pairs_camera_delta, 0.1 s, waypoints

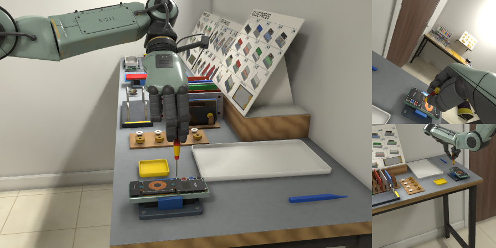R -20 17 761, 3 97 24, 8 23 -97, 1, tips 21 44 149, 32 66 150, 8 63 149, -14 50 71. Base. Camera 425, 0 -94 -35

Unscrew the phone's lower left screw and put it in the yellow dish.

position x=-1 y=+4 z=+2 rotation rx=+0.1 ry=+0.0 rz=+0.1 grip=-1 thumb thumb_x=+1 thumb_y=+5 thumb_z=-1 index index_x=-2 index_y=-5 index_z=-2 middle middle_x=-1 middle_y=-1 middle_z=+0 ring ring_x=+0 ring_y=+0 ring_z=-1 | base forward=+0 left=+0 turn_left=+0.0
